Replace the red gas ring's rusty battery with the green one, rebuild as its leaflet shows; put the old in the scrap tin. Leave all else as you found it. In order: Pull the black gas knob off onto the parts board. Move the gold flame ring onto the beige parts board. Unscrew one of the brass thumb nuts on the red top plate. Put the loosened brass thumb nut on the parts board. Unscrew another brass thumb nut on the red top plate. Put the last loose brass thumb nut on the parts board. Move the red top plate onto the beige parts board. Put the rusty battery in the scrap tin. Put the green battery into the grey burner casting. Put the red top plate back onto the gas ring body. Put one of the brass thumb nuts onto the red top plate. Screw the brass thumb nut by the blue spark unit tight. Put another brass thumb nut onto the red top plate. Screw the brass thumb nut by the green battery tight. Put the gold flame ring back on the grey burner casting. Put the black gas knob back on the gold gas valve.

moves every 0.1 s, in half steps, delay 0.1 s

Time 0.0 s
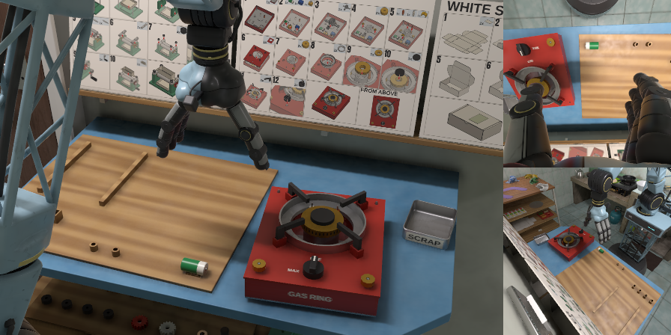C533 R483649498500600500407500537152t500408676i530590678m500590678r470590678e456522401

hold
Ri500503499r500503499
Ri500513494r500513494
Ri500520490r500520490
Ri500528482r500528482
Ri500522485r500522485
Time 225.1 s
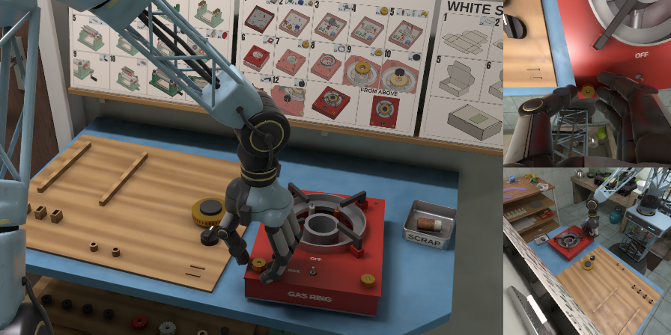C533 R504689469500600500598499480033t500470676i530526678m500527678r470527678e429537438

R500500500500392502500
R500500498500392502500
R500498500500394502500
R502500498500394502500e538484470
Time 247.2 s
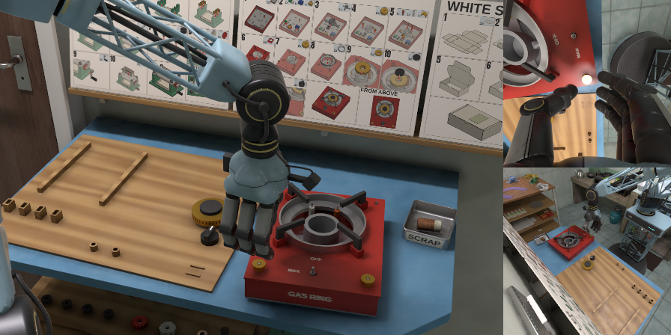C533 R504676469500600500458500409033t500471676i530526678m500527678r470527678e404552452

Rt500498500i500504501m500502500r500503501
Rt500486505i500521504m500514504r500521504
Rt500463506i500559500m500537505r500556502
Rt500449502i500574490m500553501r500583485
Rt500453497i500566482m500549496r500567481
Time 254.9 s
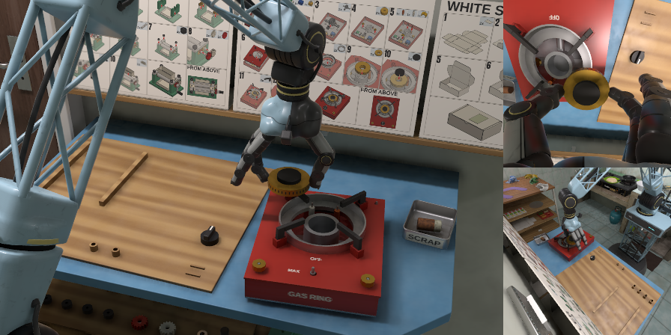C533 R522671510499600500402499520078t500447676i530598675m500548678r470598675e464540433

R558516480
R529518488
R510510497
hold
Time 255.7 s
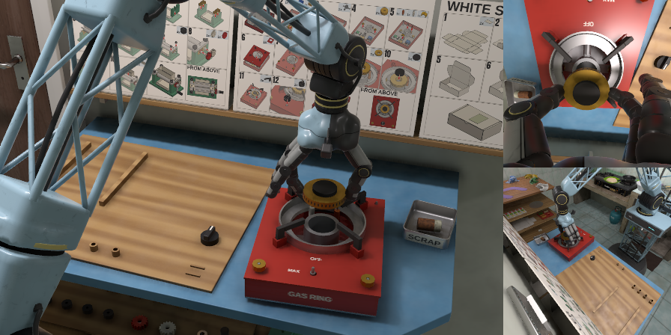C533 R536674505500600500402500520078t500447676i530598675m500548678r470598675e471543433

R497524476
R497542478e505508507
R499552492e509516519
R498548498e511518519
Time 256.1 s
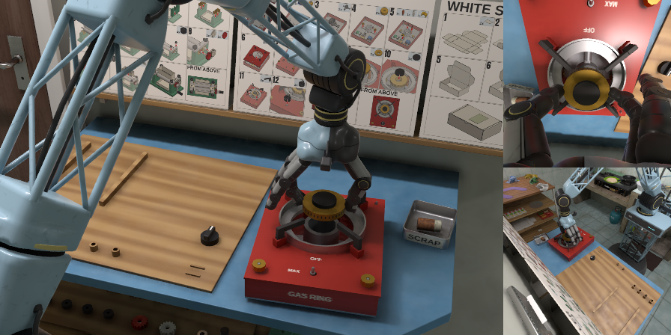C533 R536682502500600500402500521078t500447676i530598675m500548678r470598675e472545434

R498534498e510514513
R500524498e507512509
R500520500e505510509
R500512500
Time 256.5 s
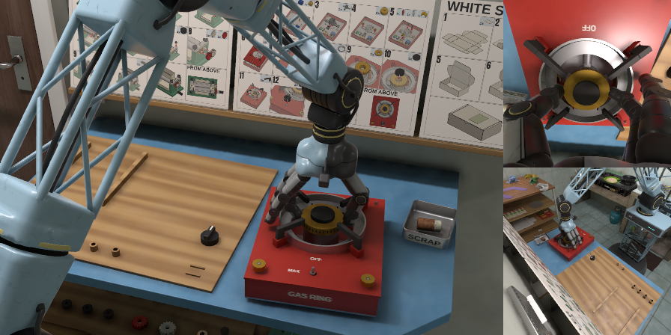C533 R536689501500600500402500521078t500447676i530598675m500548678r470598675e474547436

hold
R498500500
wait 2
R500502500t500508500m500488499
Rt500501500m500499500
Rt500499500m500501500
R500498500t500499500
R500480500t500499500m500501500
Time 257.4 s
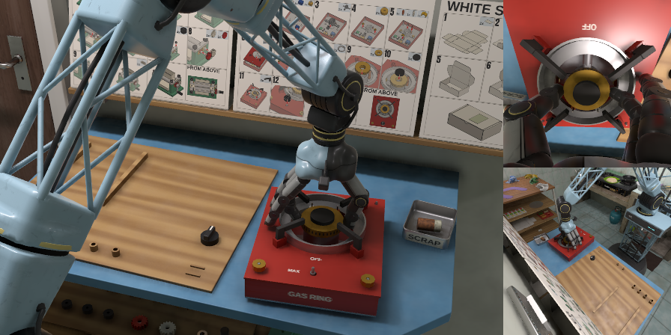C533 R535689501500600500402500521081t500446676i530598675m500550678r470598675e474547436

R498458500t500503500i500526482m500496500r500526482
R494432501t500509500i500522486m500487499r500522486
R484422502t500515499i500510493m500479497r500510493
R452440505500498500500t500518498i500495504m500477496r500495504
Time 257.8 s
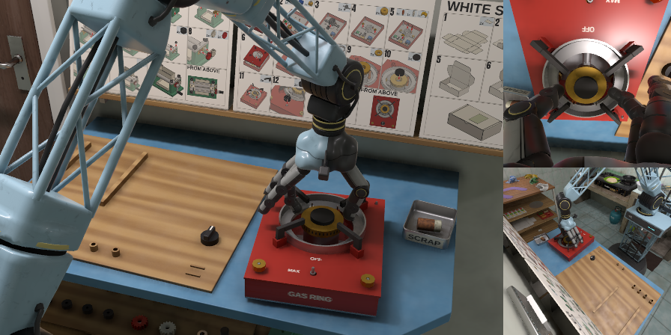C533 R535682502500600500402500521076t500448676i530616664m500547678r470616664e472544433

R416470506500494500500t500499500i500507494m500503501r500507494
R384492508498492500500t500498501m500507503
R368498511498494500500t500499501m500508503e434470491
R362500511498494500500t500501500m500498500e432472491
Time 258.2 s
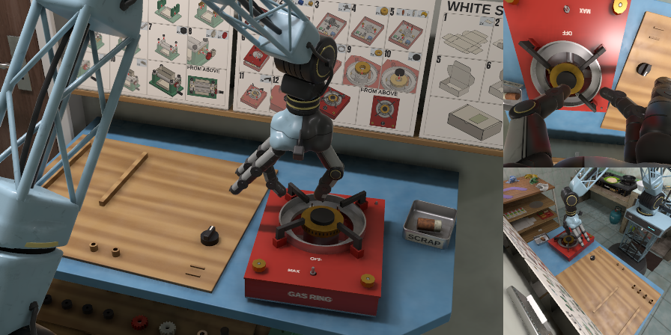C533 R520674503500600500402500517057t500456675i530621661m500537677r470621661e463537428

R360500512500492500500t500508499i500499501m500488498r500500499e436476489
R364504511500492500500t500501500i500501499m500499500r500502498e442480490
R374514510500492502500t500501500m500501500e451488497
R408546507t500500501i500501499m500506501
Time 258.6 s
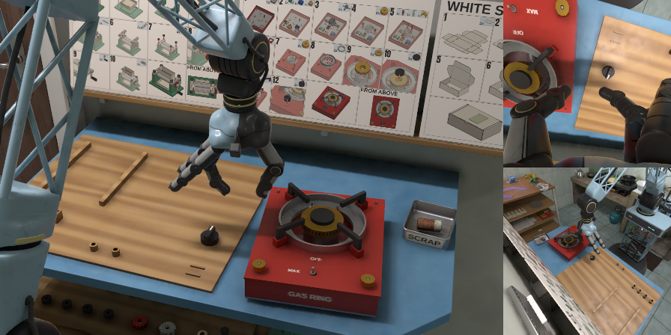C533 R489674505501600500401501512049t500460675i530624658m500533677r470621661e447531426

R446576504r500505496
R480582501
R494562501t500501500i500502498r500502498
R502532498
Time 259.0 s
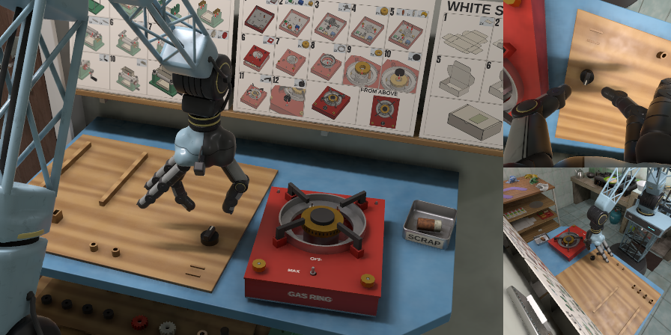C533 R479686506500600500401500511054t500460676i530623658m500537678r470624657e446535432

R502512500
hold
hold
hold
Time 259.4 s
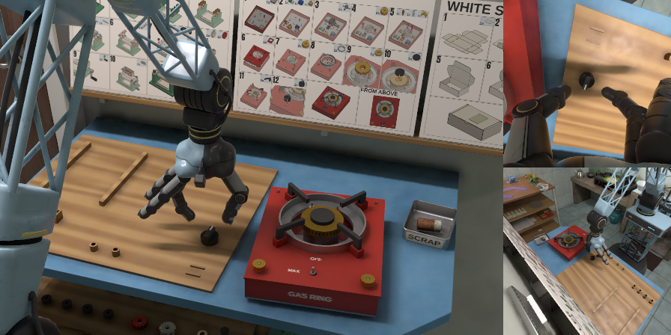C533 R479691506500600500401500511054t500460676i530623659m500537678r470625657e448536434

R500512500500512500500
R498526500500522500500
R498546502500524500500
R498554502500520500500
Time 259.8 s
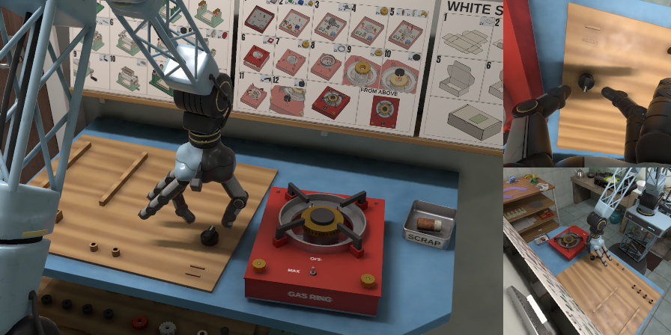C533 R478695506500600500402500522054t500460676i530623659m500537678r470625657e448539438

R500550500
R498538500500504500500t500502500i500502498m500498500
R500520500t500505500m500495500
R500508500t500509500m500492500
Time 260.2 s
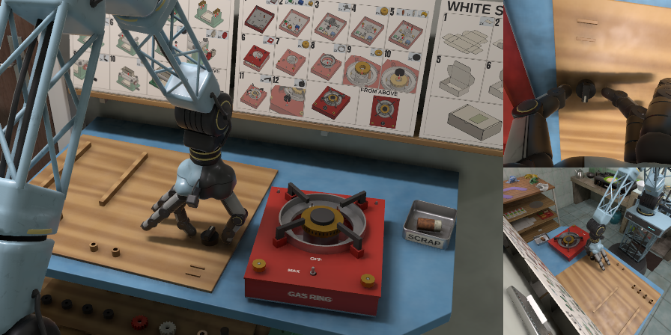C533 R478703506500600500404500527052t500461676i530623659m500536678r470625657e449543442

Rt500511500m500489500
Rt500503499i500502498m500496499
Rt500510498i500499500m500487497r500495504
Rt500516496i500496504m500479493r500493506
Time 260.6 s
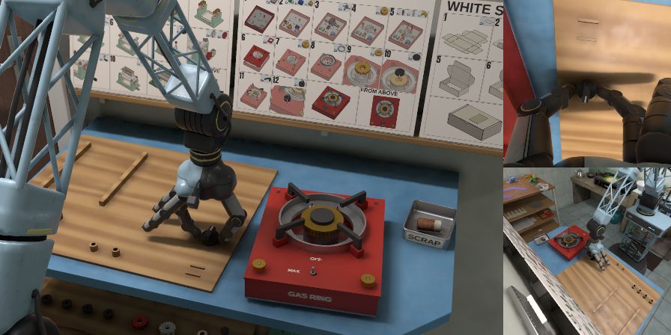C533 R479703506500600500404500527038t500467676i530622660m500528677r470624657e449543443

Rt500517496i500493506m500478493r500493506
Rt500517495i500493505r500492506
Ri500493505r500492506
Ri500493505r500492506
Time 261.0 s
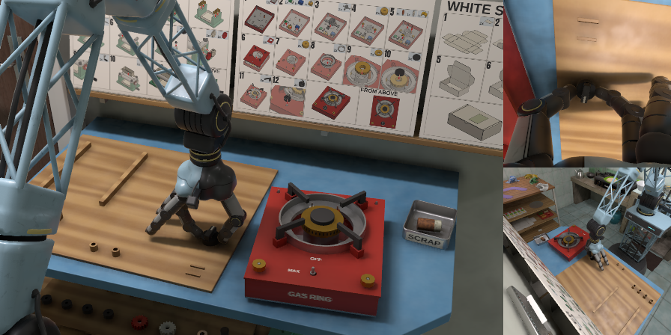C533 R479703506500600500404500527031t500469675i530613667m500524677r470615665e448543443

Ri500493505m500480493r500492505
R498492498r500492505
R498474498i500498501r500492505
R500442500500500500500t500515496i500501499r500492504
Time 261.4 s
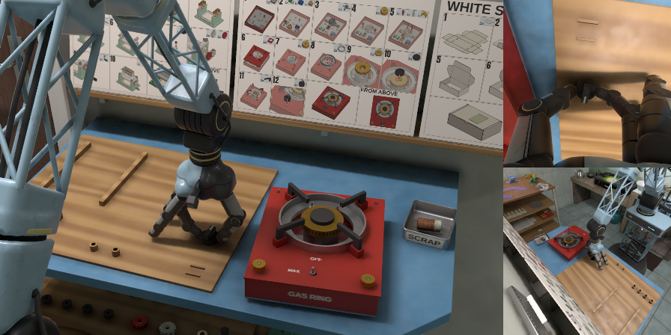C533 R478701506500600500404500527031t500470675i530606672m500524677r470605672e448542441

R500412500e475460453
R507396495i500498501r500496502e475454441
R524396481500498500500i500496502r500496502e489454435
R553420458498494500500e507462436
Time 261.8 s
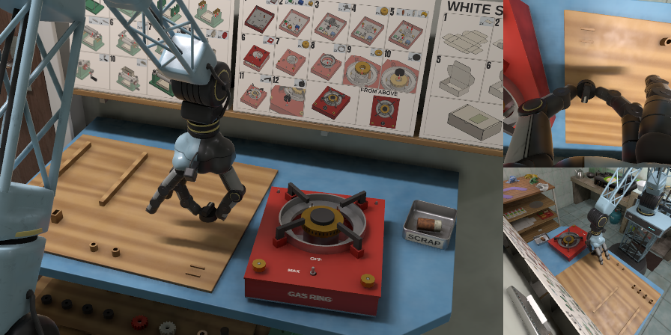C533 R479685505500600501404500527031t500470675i530606671m500524677r470599675e445535433

R580454436498492500500i500496502e525474446
R596482420498490502500i500496502r500498501e538484456
R605490414500488502500e543486458
R607490410500488500500i500496502
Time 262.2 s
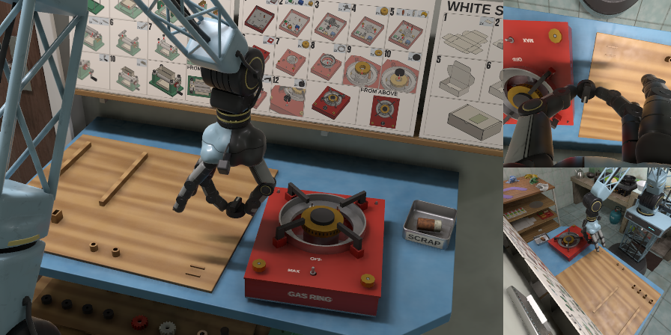C533 R495676492500600500402500521031t500470675i530601674m500524677r470596676e449529422

R607492412500488498500
R599492417498490500500
R590492425498492500500
R571498442500494500500i500498501
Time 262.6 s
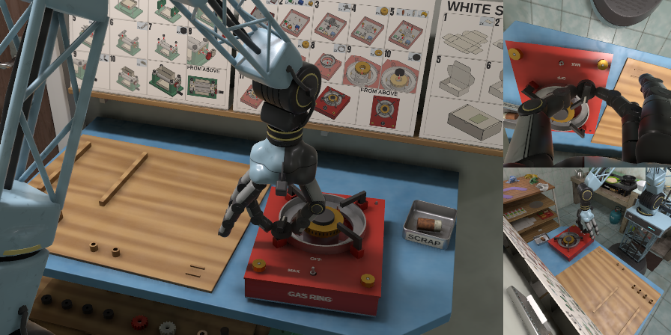C533 R518674473499600500401499512031t500470675i530598675m500524677r470595676e459527412

R545508461500496498500
R524512481
R509508493498498498500
hold
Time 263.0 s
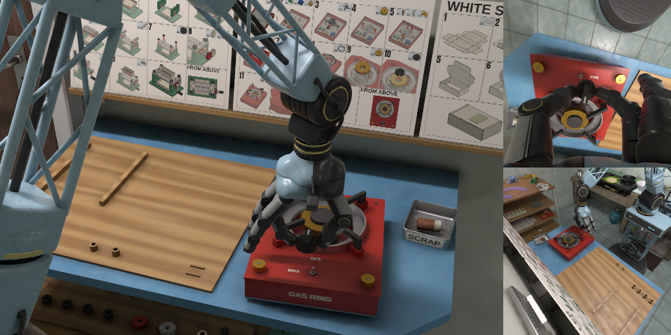C533 R525676468500600500401500510031t500470675i530597676m500524677r470595676e463528411

hold
hold
hold
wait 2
R506514497500498498500
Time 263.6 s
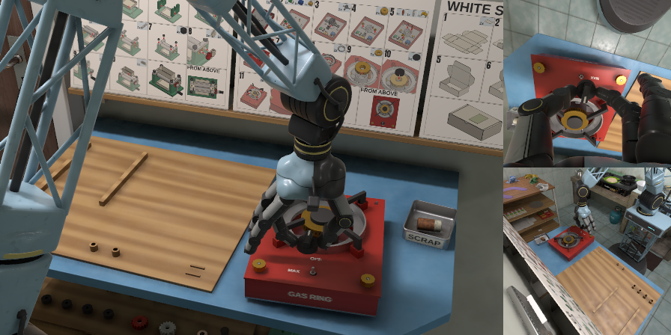C533 R525676468500600500400500509031t500470675i530597676m500524677r470595676e463528411

R513528494498496498500
R515536494498496498500
R512534496497496496500
R504532497
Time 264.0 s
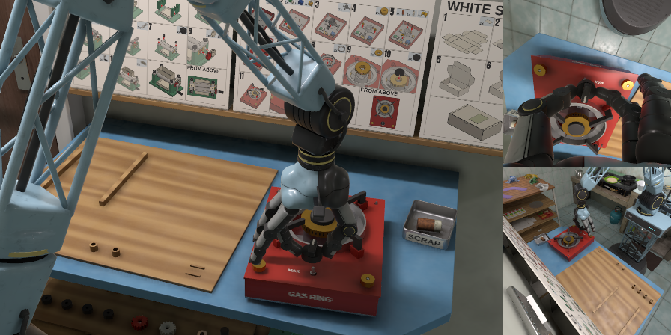C533 R528682467502600498400502507031t500470675i530596676m500524677r470595677e466530415

R500528498e507512519
R502518498e504508514
hold
R500500500
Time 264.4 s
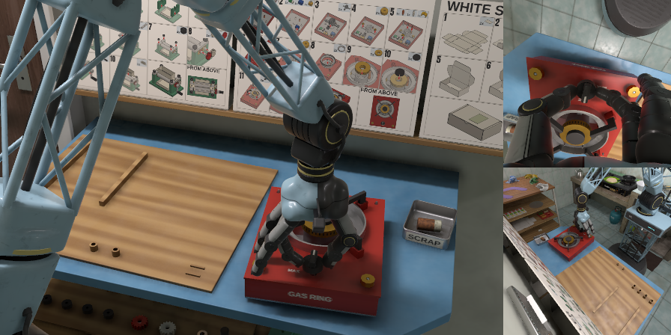C533 R528686467502600498400503506031t500470675i530596676m500524677r470595677e467532417

hold
hold
R500502500
R500506500
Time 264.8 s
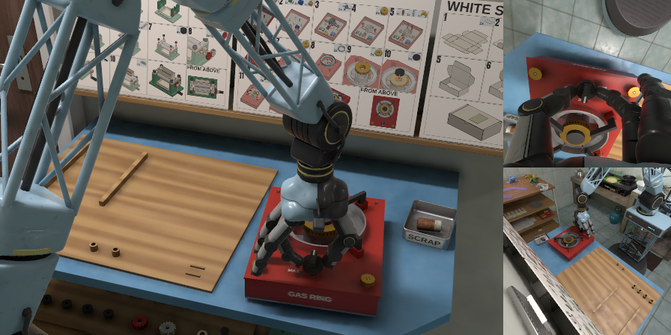C533 R528686467503600498400503506031t500470675i530596676m500524677r470595677e467532417

R500510500
R500512500
R500512500
R500512500
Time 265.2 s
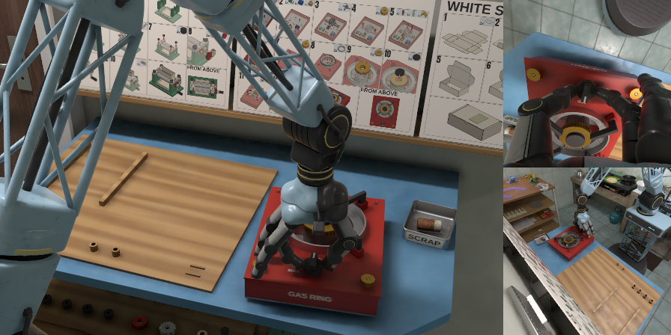C533 R528688467503600498400503506031t500470675i530596676m500524677r470595677e468533418

R500512498
R500512498
hold
hold
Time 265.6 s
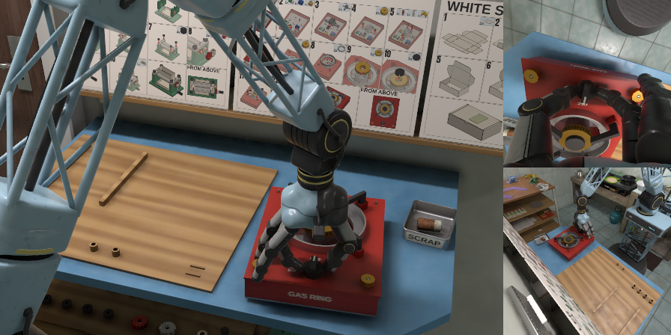C533 R528690467503600498400503506031t500470675i530596676m500524677r470595677e469533419

R500500500
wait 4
R500500500
hold
hold
hold
R500504500t500510497m500486496
R498508500t500502499m500497499
Rt500499500m500501500
R498504500
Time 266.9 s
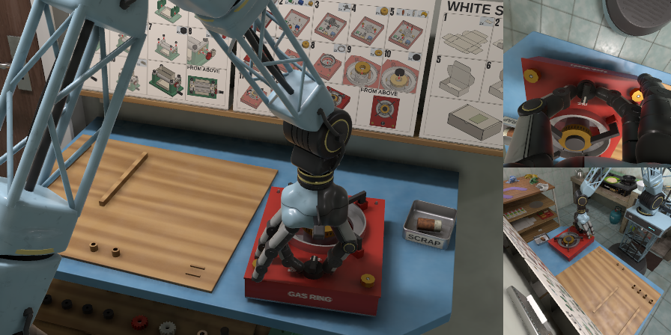C533 R528690467503600498400503506032t500470675i530596676m500524677r470595677e469533419

R500488500t500499500m500501500
R500466498m500501500
R500434498t500497500m500504500
R497412494t500498500i500512494m500504501r500512493
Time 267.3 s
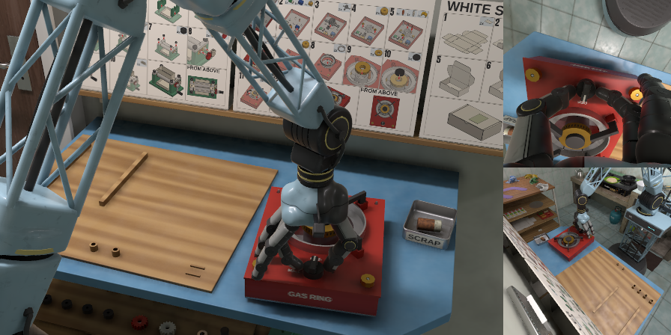C533 R528686466503600498400503506035t500468675i530596676m500526677r470595677e466531416

R494394485t500495500i500517490m500507501r500517491
R490386473t500492500i500515490m500510501r500517490
R487392467t500489500i500516488m500512500r500516489
R487406465t500488500m500513500r500511491
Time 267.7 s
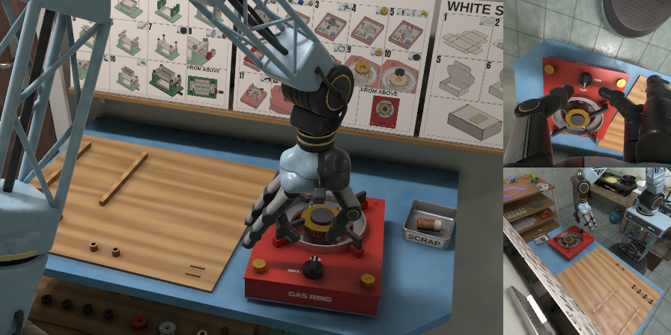C533 R527667464503600498400503506046t500463676i530610668m500533678r470610668e459524405

R490430471t500487500i500510492m500512500r500511491
R493450479t500487500m500512500
R497474490t500487500m500512500
Rt500487500m500512500
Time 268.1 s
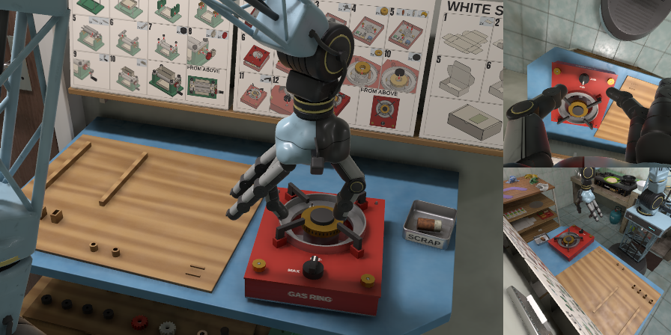C533 R524651458503600499400503506074t500450676i530623658m500547678r470623658e451519394

Rt500488500i500501499m500512500
Rt500488500m500512500
Rt500488500m500512500
hold
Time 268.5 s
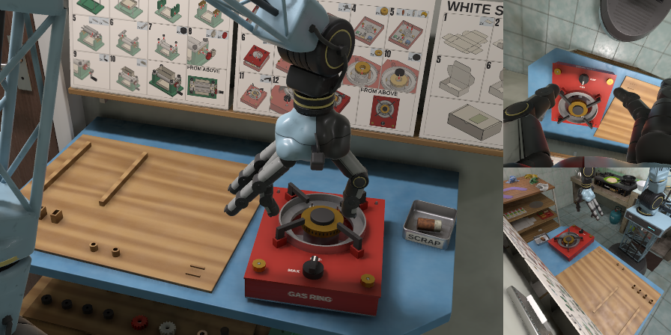C533 R524650457503600498400503506103t500436676i530624657m500562678r470624657e451519394

Rm500505500
hold
hold
hold
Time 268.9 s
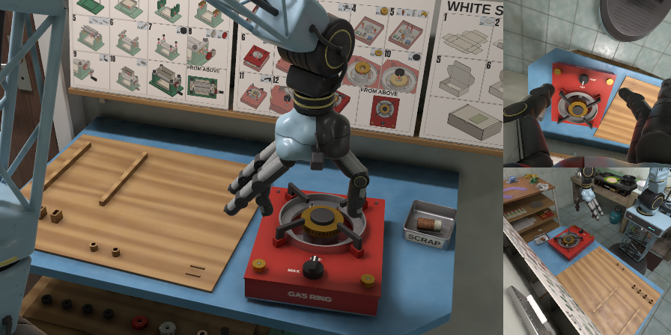C533 R524650457502600498400503506118t500428676i530625657m500570678r470624657e451519394

hold
hold
hold
hold
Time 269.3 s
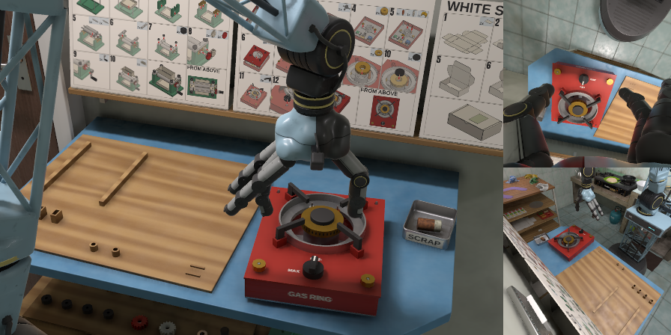C533 R524650457502600498400503506119t500428676i530625657m500570678r470624657e451519394

hold
hold
hold
